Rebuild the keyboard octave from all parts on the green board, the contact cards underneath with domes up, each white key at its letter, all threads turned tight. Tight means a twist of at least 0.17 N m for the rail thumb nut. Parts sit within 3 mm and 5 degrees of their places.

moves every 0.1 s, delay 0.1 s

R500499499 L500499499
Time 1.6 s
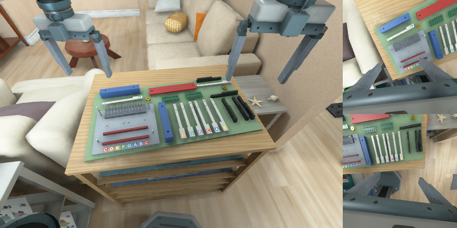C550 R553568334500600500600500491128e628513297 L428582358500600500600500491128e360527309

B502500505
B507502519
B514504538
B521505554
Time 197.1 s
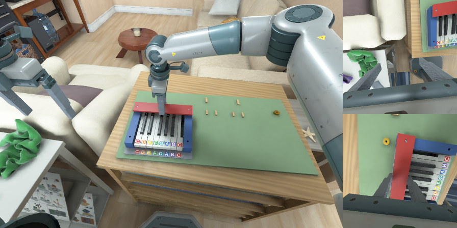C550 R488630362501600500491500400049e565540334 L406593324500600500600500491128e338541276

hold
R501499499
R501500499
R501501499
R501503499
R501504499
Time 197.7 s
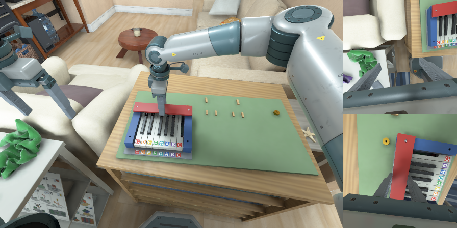C550 R488630362501600500491500400049e565540334 L406593324500600500600500491128e338541276

R501505499
R501505499
R501506499
hold
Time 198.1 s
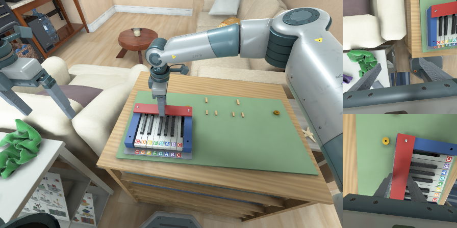C550 R488632363501600500491500400049e565541334 L406593324500600500600500491128e338541276

hold
hold
R501500499501500500510
R501500499501500500508
hold
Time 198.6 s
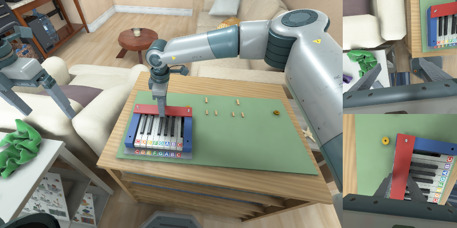C550 R488633363501600500491500400054e565542335 L406593324500600500600500491128e338541276

hold
R501498499
R501491499
R502483499500498501500
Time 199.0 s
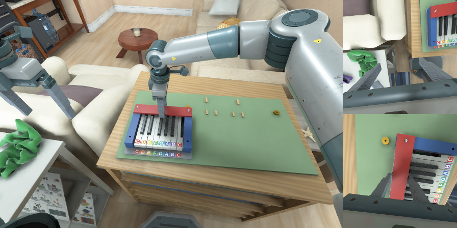C550 R488633363501600501491501400057e565542335 L406593324500600500600500491128e338541276

R507476502500492501500
R514474505500483500500
R525479511500468500500
R536487516500455500500
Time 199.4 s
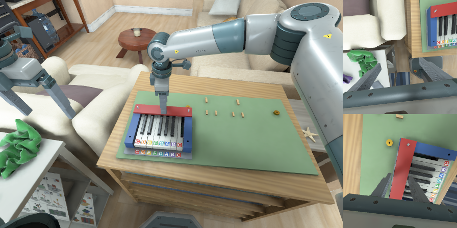C550 R490627364500600501501501400057e567539334 L406593324500600500600500491128e338541276

R545495521500444500500
R549501523500438500500
R551509523500436500500
R550518523500437499500e530517495
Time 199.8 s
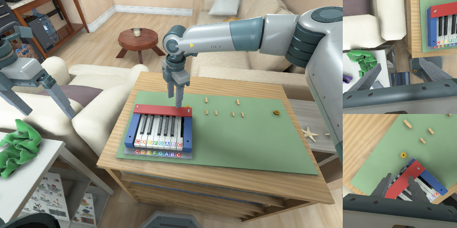C550 R503625370500600501554501416057e577540333 L406593324500600500600500491128e338541276

R543528519500446499500
R534535515500457500500
R522533509500472500500
R513527505
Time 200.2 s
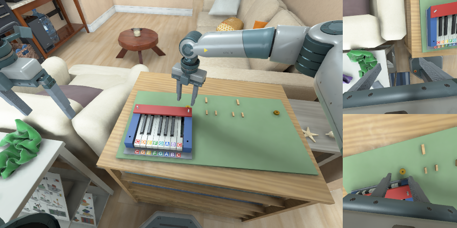C550 R515634376500600500590500457057e585546331 L406593324500600500600500491128e338541276

R505516502501493500500
R502508500
hold
hold
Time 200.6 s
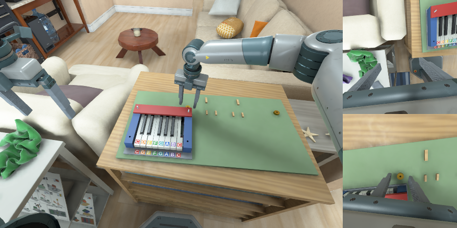C550 R517639377500600500594500466057e587550331 L406593324500600500600500491128e338541276

R501500499
hold
R501499499500500500475
hold
hold
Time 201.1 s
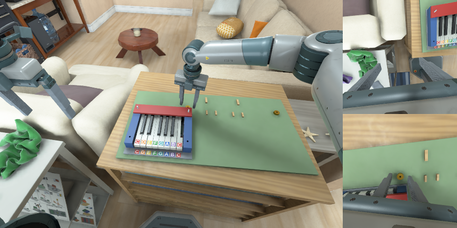C550 R517640377500600500594500466036e587551331 L406593324500600500600500491128e338541276

hold
R501499499
R501502498
R502506498500501500500
R502511498
R502514498
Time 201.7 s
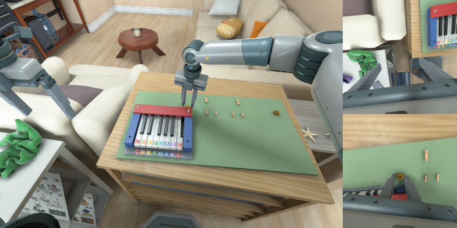C550 R517640377500600500594500466032e587551331 L406593324500600500600500491128e338541276

R501513498
R501510498
R501506499
hold
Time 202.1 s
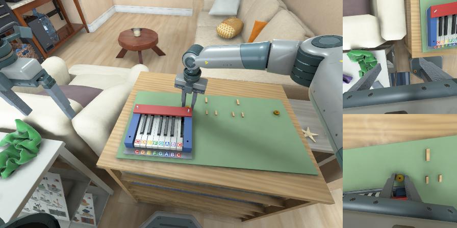C550 R518644377500600500594500465032e586553331 L406593324500600500600500491128e338541276

hold
hold
hold
R501499499500500500468
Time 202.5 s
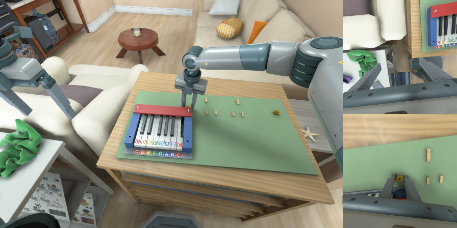C550 R518645377500600500594500465032e586554331 L406593324500600500600500491128e338541276

hold
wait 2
R501496499
R500489499
R498478498500498500500
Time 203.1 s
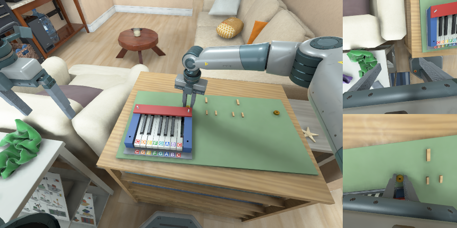C550 R518645377500600500594500465023e586554331 L406593324500600500600500491128e338541276

R491463497500494500500
R481452495500487500500
R465448492500477500500
R451454489500468500500
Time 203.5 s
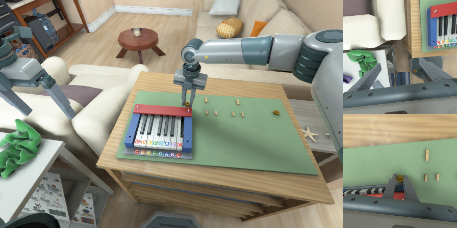C550 R516637376500600500595500470023e586549331 L406593324500600500600500491128e338541276

R440469486499461499500
R433482485500456500500
R429492484500454500500e439499507
R428497483500452500500
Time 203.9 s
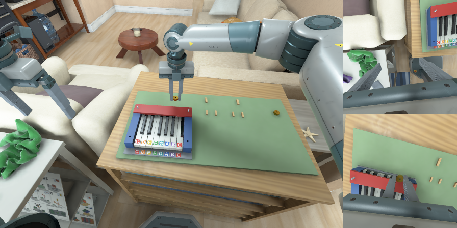C550 R499625373500600500600500506023e573544334 L406593324500600500600500491128e338541276

R428498483500452500500
R430499483500453500500
R434499485500457501500
R443500487501462501500
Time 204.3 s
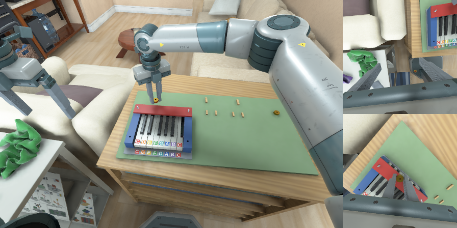C550 R478625369501600499584500553023e554545335 L406593324500600500600500491128e338541276

R457500490501471501500
R471501492501480501500
R485501495
R493502497
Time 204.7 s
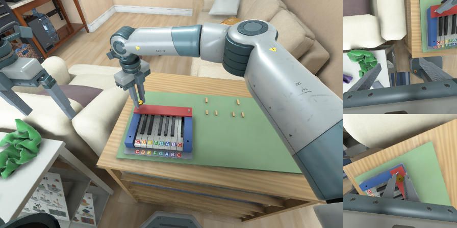C550 R462625366501600500561500579023e541547334 L406593324500600500600500491128e338541276

R498502499
R500502499
hold
R501501498
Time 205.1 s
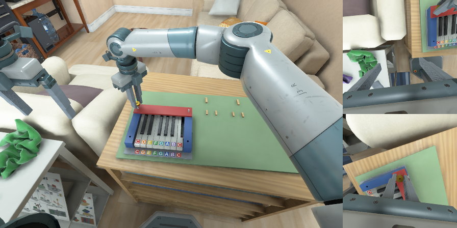C550 R460626365500600500558500582023e539547334 L406592324500600500600500491128e338541276

hold
hold
R501499499
hold
hold
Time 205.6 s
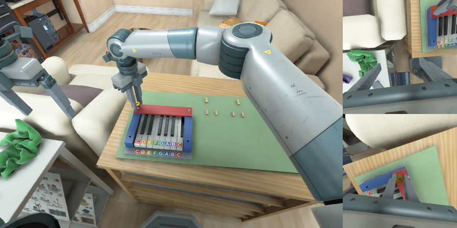C550 R460626365500600500558500582023e539548334 L406593324500600500600500491128e338541276

R500499499
R500500500500499500500
R500502500
R501505500
R501507499
R501509499
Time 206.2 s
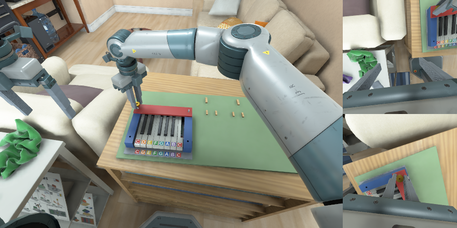C550 R460627365500600500557500582023e538548334 L406593324500600500600500491128e338541276

R501507499
R501506499
hold
hold
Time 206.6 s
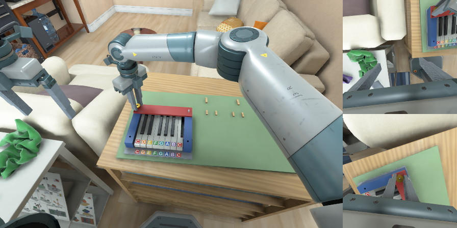C550 R460630365500600500557500582023e538550334 L406593324500600500600500491128e338541276

hold
R501500499501517500500
R501500499501534500500
R501500499501554500500
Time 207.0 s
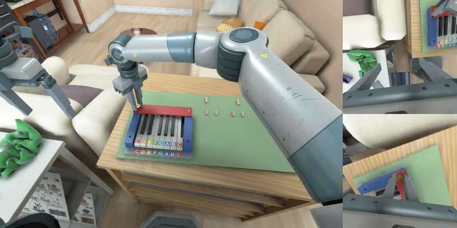C550 R460630365500600500562500578023e538550334 L406593324500600500600500491128e338541276

R501500499500567500500
R501500499500576500500
R501500499500580500500
R501500499500581500500e495493499
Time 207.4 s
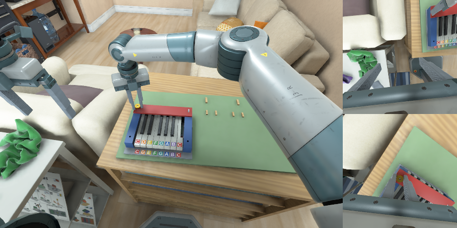C550 R460630365500600500598500522023e538549334 L406593324500600500600500491128e338541276

R501500499500581500500
R500500499500582500500
R500500499500581500500
R500500499500582500500
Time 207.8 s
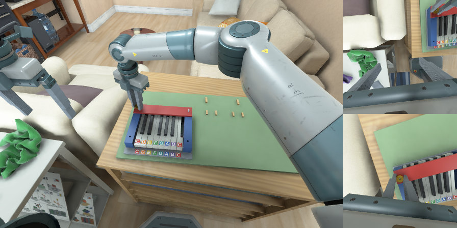C550 R460630365500600500581500441023e538547334 L406592324500600500600500491128e338541276

R500500499500581500500
R500500499500581500500
R500500500500581500500
R500500500500581500500
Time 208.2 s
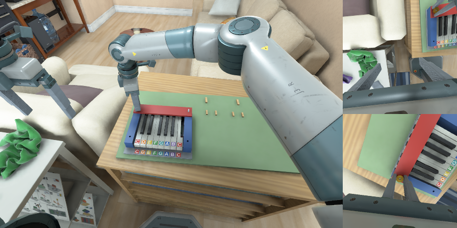C550 R460630365500600500509500400023e537545333 L406592324500600500600500491128e338541276

R500500500500582500500
R500500500500582500500
R500500500501582500500
R500500500501581500500e493489497
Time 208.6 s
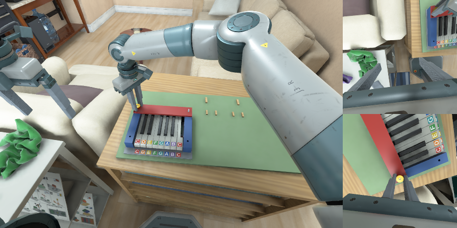C550 R460630365500600500431500427023e536543333 L406592324500600500600500491128e338541276

R500500500501581500500
R500500500501581500500
R500500501501581500500
R501500501501581500500
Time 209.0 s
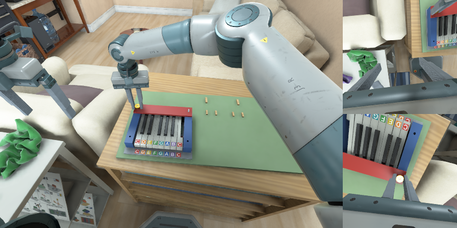C550 R460630365500600500400500504023e535539332 L406592324500600500600500491128e338541276

R501499501501581500500
R501499500501581500500
R501499500501575500500
R501499500500566500500
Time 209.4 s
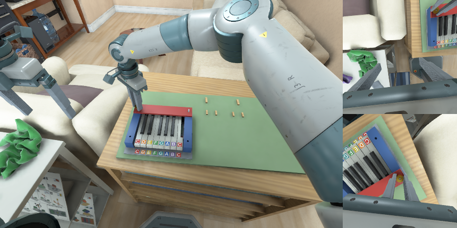C550 R460630365500600500436500577023e534535331 L406593324500600500600500491128e338541276

R501499500500547500500
hold
hold
hold
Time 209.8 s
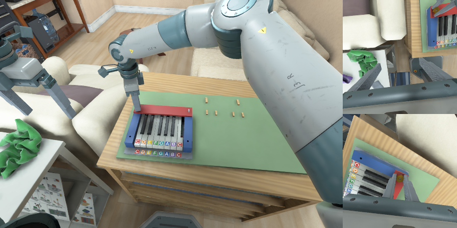C550 R460630365500600500480500598023e532532330 L406592324500600500600500491128e338541276

hold
hold
R501499500500498499510
R501499500500493499507
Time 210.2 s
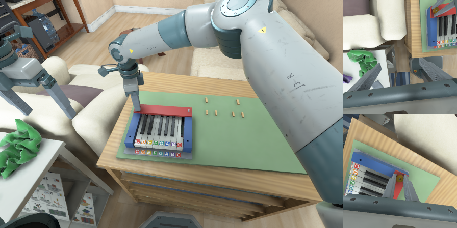C550 R460630365500600500482500598023e532532330 L406592324500600500600500491128e338541276

R501499499500480500500
R501499499500464500500
R501499499500445500500
R501499499500431500500
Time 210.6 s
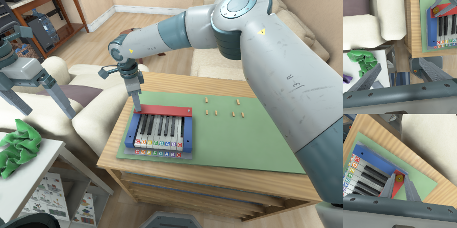C550 R460630365500600500461500592030e532533330 L406592324500600500600500491128e338541276

R501499499500423500500e504514503
R501499499500420500500
R501499498500420500500
R501499498500420500500
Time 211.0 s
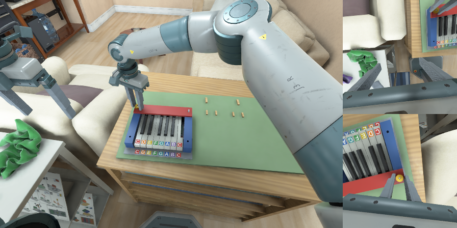C550 R460630366501600500407501537030e534537331 L406593324500600500600500491128e338541276

R501499498500420501500
R501499499500420501500
R501499499500419500500
R501499499500419500500
